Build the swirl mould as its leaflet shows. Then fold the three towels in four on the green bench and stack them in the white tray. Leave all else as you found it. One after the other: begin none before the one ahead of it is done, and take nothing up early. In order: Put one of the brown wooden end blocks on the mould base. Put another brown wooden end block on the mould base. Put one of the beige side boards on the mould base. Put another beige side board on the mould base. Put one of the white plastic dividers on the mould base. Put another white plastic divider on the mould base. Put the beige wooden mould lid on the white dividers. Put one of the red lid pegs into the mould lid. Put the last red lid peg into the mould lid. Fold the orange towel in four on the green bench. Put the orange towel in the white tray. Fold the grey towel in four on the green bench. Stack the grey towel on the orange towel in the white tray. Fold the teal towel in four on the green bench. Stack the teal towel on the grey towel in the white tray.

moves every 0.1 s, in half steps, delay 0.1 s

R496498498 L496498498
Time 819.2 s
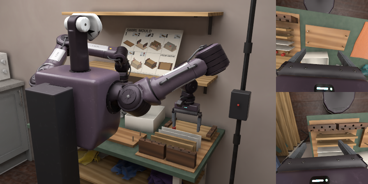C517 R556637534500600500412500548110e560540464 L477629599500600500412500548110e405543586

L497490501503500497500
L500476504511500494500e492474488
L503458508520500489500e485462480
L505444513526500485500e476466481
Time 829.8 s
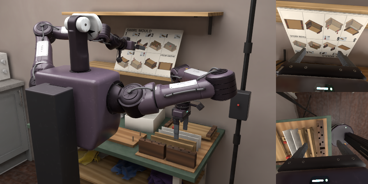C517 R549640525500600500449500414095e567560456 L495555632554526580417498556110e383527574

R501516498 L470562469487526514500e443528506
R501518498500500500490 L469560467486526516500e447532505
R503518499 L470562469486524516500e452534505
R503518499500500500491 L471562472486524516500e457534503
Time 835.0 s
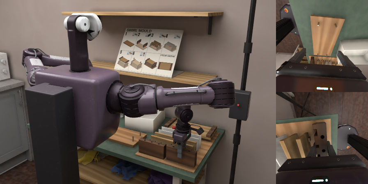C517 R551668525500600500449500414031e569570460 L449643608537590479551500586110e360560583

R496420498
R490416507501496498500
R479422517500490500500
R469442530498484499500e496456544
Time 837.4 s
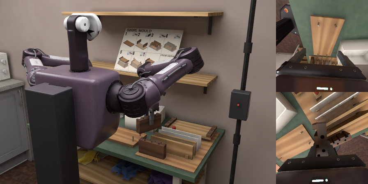C517 R512645567501600500560500420031e551549507 L449643608537590479551499586110e360560583

R461504540500470500500
R459516543502470501500
R456530546502472501500
R461538540500476500500
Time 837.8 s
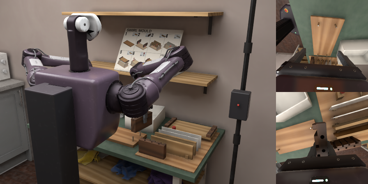C517 R503648577500600500577500437031e542550517 L448643608537590479551499586110e360561583

R468538532500480500500
R477528523502486501500
R485518515502492501500
R493508506
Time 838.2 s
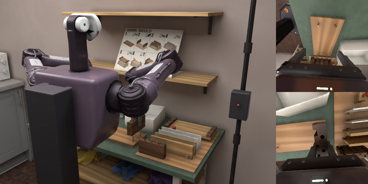C517 R496655584500600500585500447031e533554526 L448643608537590478551500586110e360561583

hold
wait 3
R502498495
hold
hold
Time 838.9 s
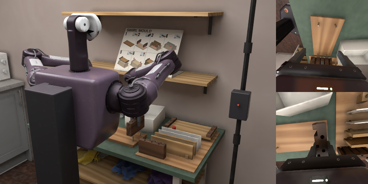C517 R495657585500600500586500448031e532555527 L448643608537590479551499586110e360561583

R502496496500498500500
hold
hold
R501500498
R502504496
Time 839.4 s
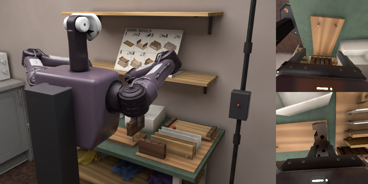C517 R495656585500600500586500449031e532555527 L448643608537590479551499586110e360561583

R502508496
R500510496
R499510497
R501508498
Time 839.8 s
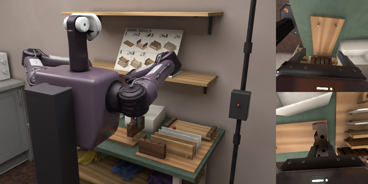C517 R495658585500600500586500449031e532556528 L449643608537590479551499586110e360561583

R501508498
R500508496
R502508496
R502508496
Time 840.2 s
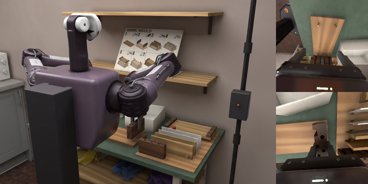C517 R495661585500600500586500449031e532558528 L449643608537590479551499586110e360561583

R500508496
R499508497
R501508498
R502508496
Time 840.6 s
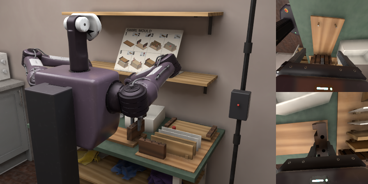C517 R495663585500600500586500449031e532559529 L449643608537590479551499586110e360561583

R502508496
R502508496
R502510496
R499510497
